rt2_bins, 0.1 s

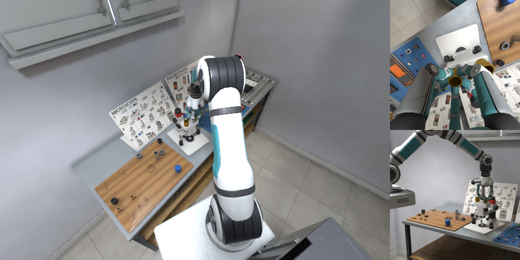R 630 -188 225, 1 2 -100, 86 50 2, 24, tips 0 -19 145, 19 -6 145, 11 17 145, -12 16 146, -19 -6 146. Base. Camera 12 148 904, 58 -31 -75, -48 -88 0

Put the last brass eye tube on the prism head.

0 128 128 127 128 128 128 241 128 128 128 128 128 128 128 128 128 128 128 128 128 128 128 128 128 128
